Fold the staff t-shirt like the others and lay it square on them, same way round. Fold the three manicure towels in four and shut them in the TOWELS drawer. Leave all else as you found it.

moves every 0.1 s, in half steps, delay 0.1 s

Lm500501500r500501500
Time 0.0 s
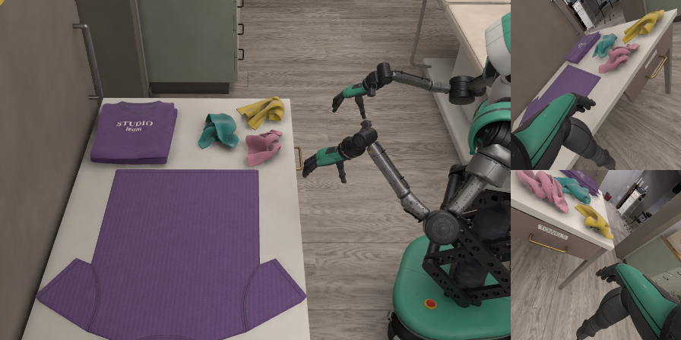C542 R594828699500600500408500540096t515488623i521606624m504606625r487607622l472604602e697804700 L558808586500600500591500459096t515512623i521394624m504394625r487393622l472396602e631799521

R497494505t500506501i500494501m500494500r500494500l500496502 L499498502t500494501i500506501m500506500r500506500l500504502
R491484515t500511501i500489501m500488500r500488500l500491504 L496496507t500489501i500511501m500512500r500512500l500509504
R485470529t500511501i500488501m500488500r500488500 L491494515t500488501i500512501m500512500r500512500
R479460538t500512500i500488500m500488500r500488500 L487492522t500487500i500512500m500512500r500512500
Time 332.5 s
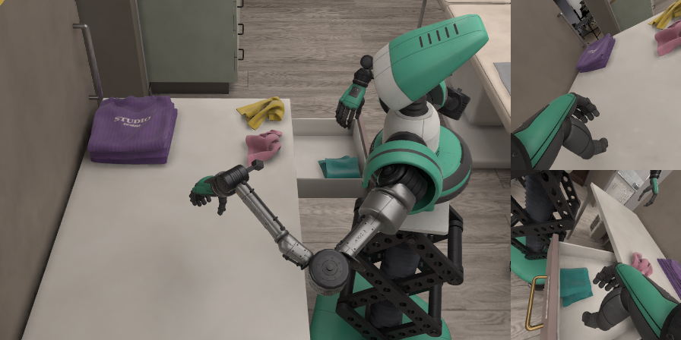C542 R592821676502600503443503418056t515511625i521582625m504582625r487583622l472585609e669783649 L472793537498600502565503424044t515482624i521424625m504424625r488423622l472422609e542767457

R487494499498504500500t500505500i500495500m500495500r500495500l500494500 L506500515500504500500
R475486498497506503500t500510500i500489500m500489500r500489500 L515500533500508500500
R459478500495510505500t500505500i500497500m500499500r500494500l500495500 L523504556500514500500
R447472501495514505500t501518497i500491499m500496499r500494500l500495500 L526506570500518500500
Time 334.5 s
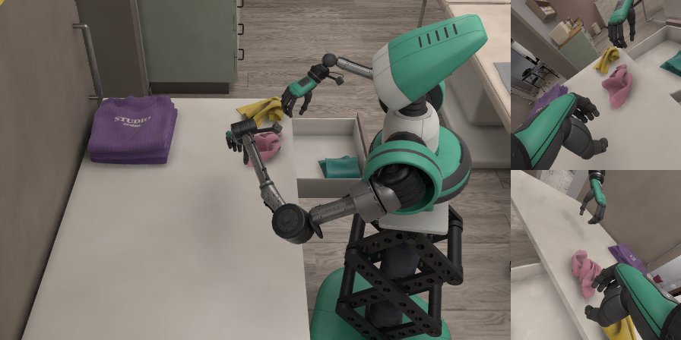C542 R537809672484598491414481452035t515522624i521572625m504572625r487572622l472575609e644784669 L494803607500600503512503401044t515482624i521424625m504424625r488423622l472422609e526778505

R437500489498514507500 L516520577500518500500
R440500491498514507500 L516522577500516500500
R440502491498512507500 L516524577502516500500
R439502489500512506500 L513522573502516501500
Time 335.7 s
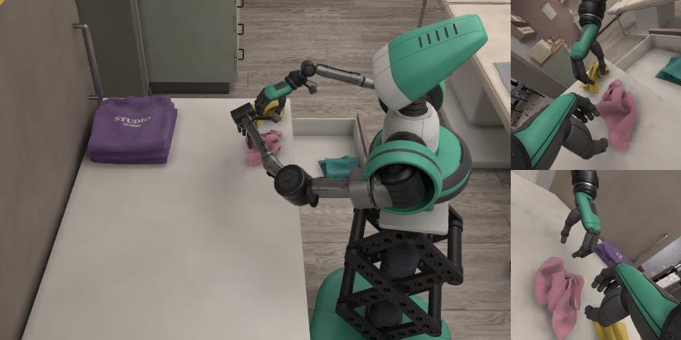C542 R514810668475597491409474468035t515522624i521572625m504572625r487572622l472575609e628785672 L499812636501600504490504401044t515482624i521424625m504424625r488423622l472422609e528771534

R497512495499504502500t501505499i500499500m500499500 L501518496t500495500i500501500m500501500e499500494
R494518491497506505500t500501500i500499500m500498500 L501528496500502500500t501487498i500505500m500503500l500502500e497496495
R489522490498508507500i500499500 L499534496500504500500t500499500i500499500m500501500e497496495
R489526490498510507500 L499540494t500493499i500504500m500503500e497500497
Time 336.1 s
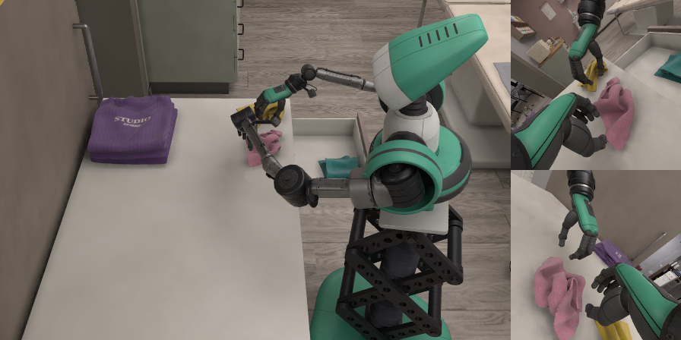C542 R513813667473596491409471471031t515525624i521570625m504570625r487570622l472573609e629787671 L499816635501600504489504401033t515474623i521427625m504426625r488426622l472424609e528770533

R489526490498510507500 L499540494500502500500t499506501i500499500m500501500e501506498
R492522492500508506500 L501532496500502500500m500499500e502506500
R494516493 L503524497500502500500m500499500e502502500
R497506497500502502500
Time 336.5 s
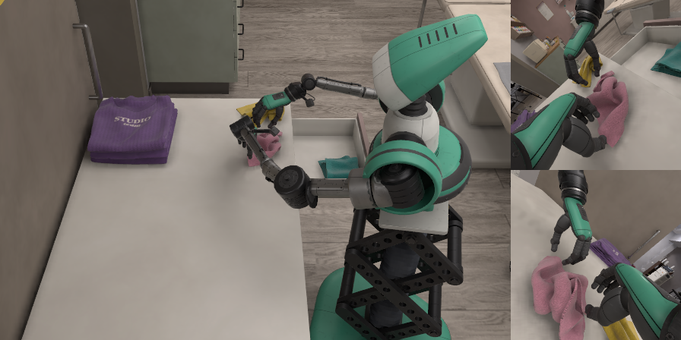C542 R510818666468594492408467477031t515524624i521570625m504570625r487570622l472573609e630791668 L499824634501600503488503401037t515478624i521427625m504427625r488426622l472424609e528771533

hold
L500500500
hold
R500500500 L500500500
R500502498
R497506497 L500502500
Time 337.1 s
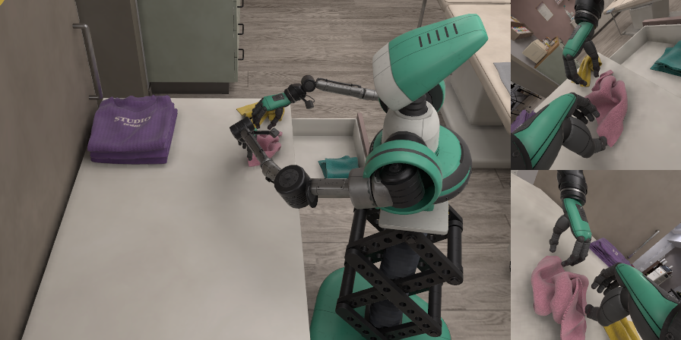C542 R510819665467594492408466478031t515524624i521570625m504570625r487570622l472573609e630791667 L499825634501600503487504401038t514479624i521426625m504427625r488426622l472424609e528771533

R497510495500500502500 L500504500
R497512495 L500504500
R495514495 L502504500500502502500e495492497
R494514493 L502504500e493490498
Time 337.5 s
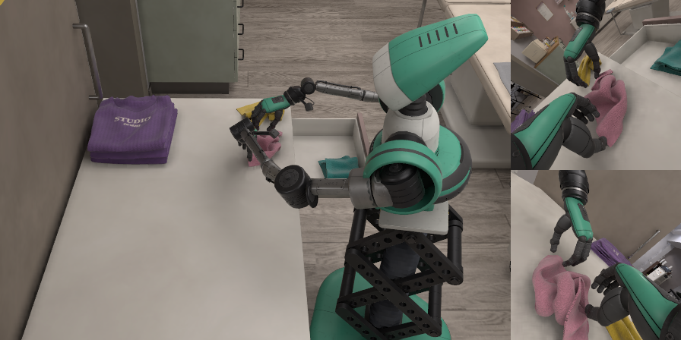C542 R509821665467594492409466478031t515524624i521570625m504570625r487570622l472573609e630792666 L499826634501600503487503401038t514479624i521426625m504427625r488426622l472424609e528771533

R494514493 L498504499
R495514495 L498504499
R493514496 L500504500
R491514496 L502506500
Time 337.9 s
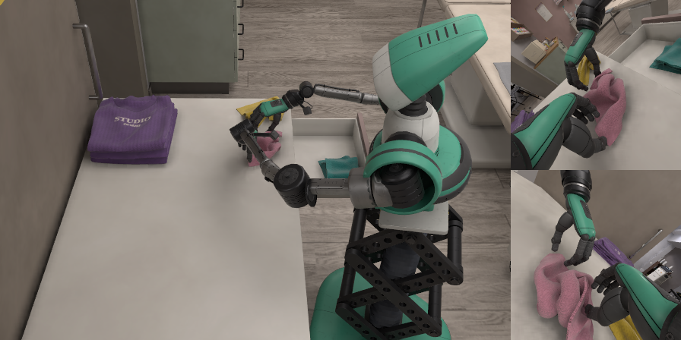C542 R508824664467594492409466478031t515524624i521570625m504570625r487570622l472573609e628794665 L499827634500600504487504401038t514479624i521426625m504427625r488426622l472424609e528770533

R489510497 L502506500
R487506499 L500506500e498494500
R485504500 Le496490501
R484502500 L500502500
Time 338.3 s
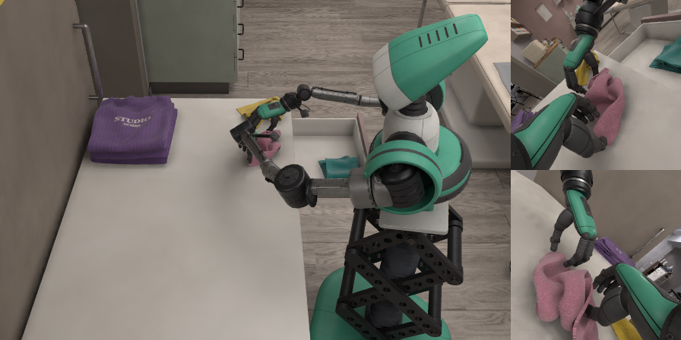C542 R506826663467594492409466478031t515524624i521570625m504570625r487570622l472573609e626795664 L499828634500600504486504401038t514479624i521426625m504427625r488426622l472424609e528770533

R486500502 L500504500
R492500500
hold
hold
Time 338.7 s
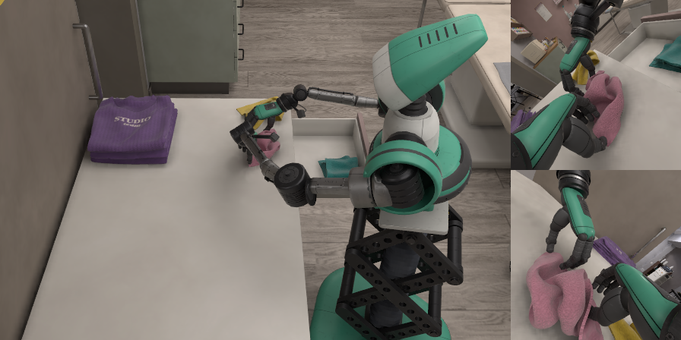C542 R503827663467594492409466478031t515524624i521570625m504570625r487570622l472573609e623795664 L499829634500600504486504401038t514479624i521426625m504427625r488426622l472424609e528770534

R500500500t500501500
hold
Rt500503500i500498500m500497500r500497500l500497500
R502498500t500505500i500496500m500495500r500495500l500495500
R504498501t500505500m500495500r500495500l500495500
R505498503t500505500i500496500m500495500r500494500l500495500
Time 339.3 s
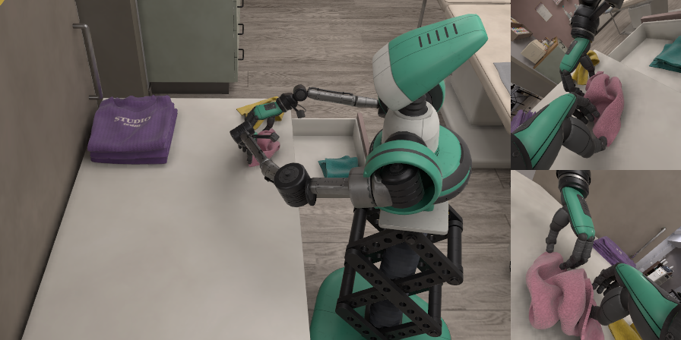C542 R503827663467594492409466478026t515526624i521568625m504567625r487568622l472570609e623795664 L499829634500600504486504401038t514479624i521426625m504427625r488426622l472424609e528770534

R506498500t500504500i500496500m500495500r500494500l500495500
R506498500t500504500i500496500m500495500r500494500l500495500
R504498501t500505500i500496500m500495500r500494500l501495500
R504498501t500505500i500496500m500495500r500494500l501495500
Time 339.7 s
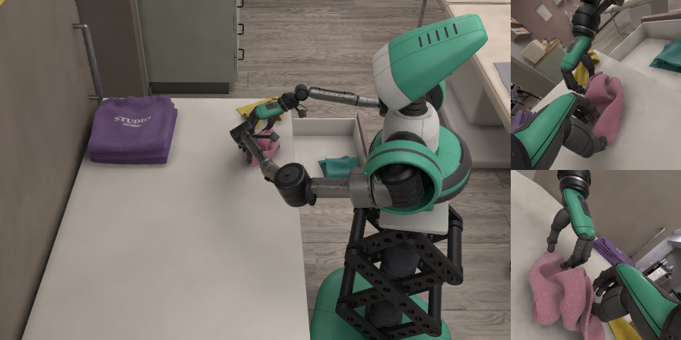C542 R504826664467594492409466478015t515532625i521563625m504561625r487560622l472564609e624795664 L499829634500600504486504401038t514479624i521426625m504427625r488426622l472424609e528770534

R506498500t500505500i500496500m500495500r500494500l500495500
R506498500t500505500i500496500m500495500r500494500l500495500
R507498502t500505500i500496500m500495500r500494500l500495500
R505498503t500505500i500495500m500495500r500494500l500495500
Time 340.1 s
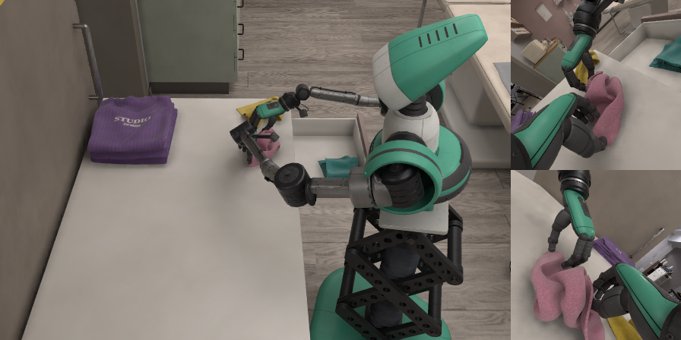C542 R505826664467594492409466478004t515537625i521558625m504555625r487553622l472558609e625795665 L499829634500600504486504401038t514479624i521426625m504427625r488426622l472424609e528770534

R504498501t500506500i500495500m500494500l500495500
Rt500506500i500495500m500495500l500495500
R502500500i500495500
Rt500505499i500494499
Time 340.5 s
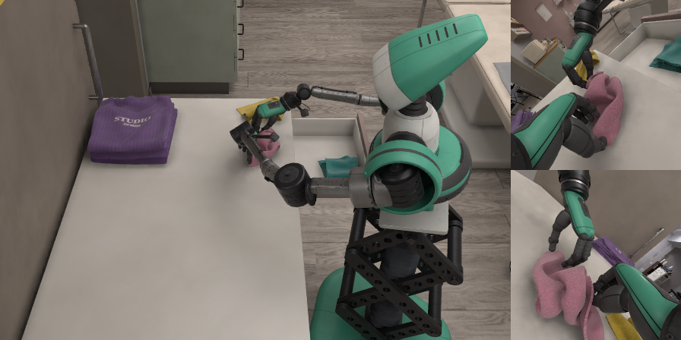C542 R506826664467594492409466478000t515542625i521553626m504549626r487547622l472551609e626794665 L499829634500600504486504401038t514479624i521426625m504427625r488426622l472424609e528770534

Rt501511497i499493498m501496498
Rt503527489i498485494m501492496
Rt505541478i497478489m501488493
Rt507544474i498475487m501487492
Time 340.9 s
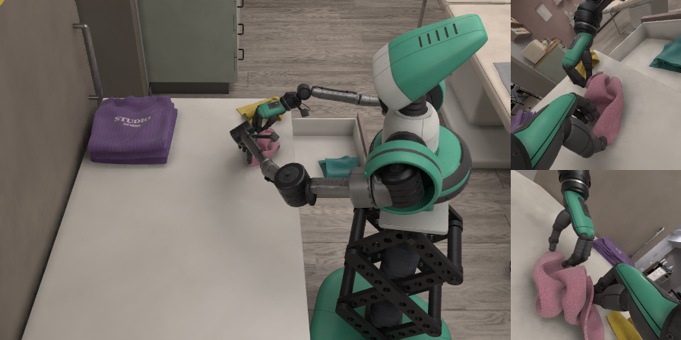C542 R506826664467594492409466478000t514544625i520551626m504548626r487547622l472549609e626794665 L499829634500600504486504401038t514479624i521426625m504427625r488426622l472424609e528770534

hold
Rt506540476
L500502500
L500504500
L502504500
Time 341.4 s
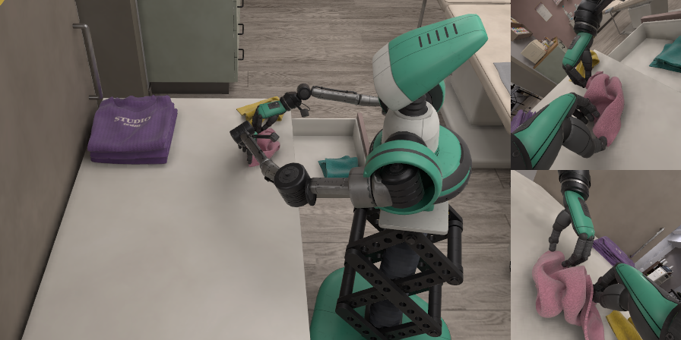C542 R506826664467594492409466478000t515548624i522552626m505547626r487547622l472549609e626794665 L499829634500600504486504401038t514479624i521426625m504427625r488426622l472424609e528770534

L500504500
L500506498
L500506500
L500504500
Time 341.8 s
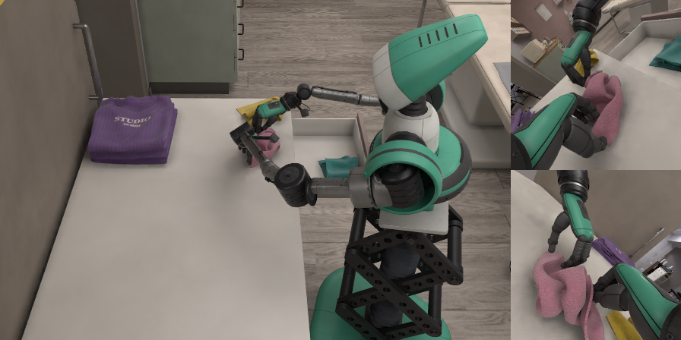C542 R506826664467594492409466478000t515548624i522552626m505547626r487547622l472549609e626794665 L499830634500600504486504401038t514479624i521426625m504427625r488426622l472424609e528770534

L500504500
L500506500
L500506500
L500504500t501500500
